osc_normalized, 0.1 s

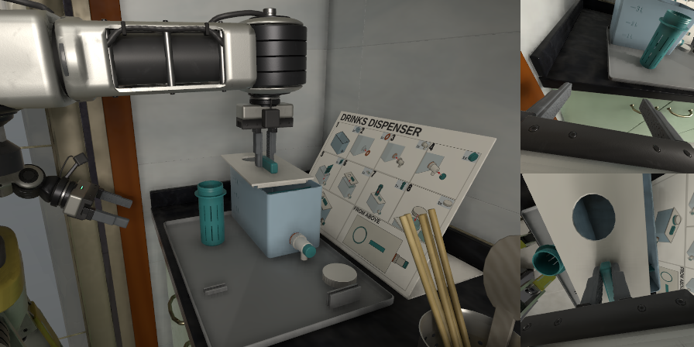R 504 -83 1016, -1 0 -100, 95 -30 -1, 15. L 263 151 880, 83 -32 -45, -36 -93 0, 110. Base. Camera 59 -656 1205, 58 76 -29, 80 -60 -1

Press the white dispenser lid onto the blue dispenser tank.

[0.047, 0.002, -0.013, -0.001, 0.000, 0.023, 1.00, 0.000, 0.000, 0.000, 0.000, 0.000, 0.000, -1.00, 0.000, 0.000, 0.000]
